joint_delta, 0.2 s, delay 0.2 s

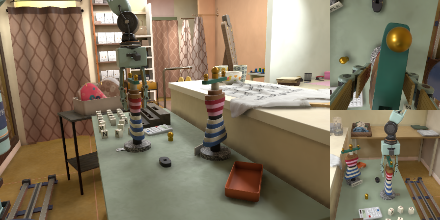R joints 18 44 112 0 23 -108, 713 -223 204, 0 0 -100, -100 1 0, 68. Torso joints 254. Base. Camera 503 -1323 416, 29 93 -22, 95 -31 -4

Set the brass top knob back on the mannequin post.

R500433488500579500500
